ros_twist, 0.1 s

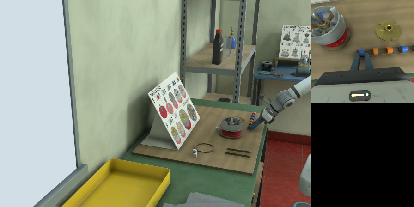R 437 160 30, 64 11 -76, 17 -99 0, 14. Base. Camera -25 1949 799, 48 -81 -34, -86 -51 0

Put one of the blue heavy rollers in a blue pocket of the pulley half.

twist: {linear: {x: 0.001, y: 0.002, z: 0.078}, angular: {x: -0.07, y: 0.04, z: 0.00}}
gripper: {position: 0.011}
cmd_vel: {linear: {x: 0.000, y: 0.000}, angular: {z: 0.00}}
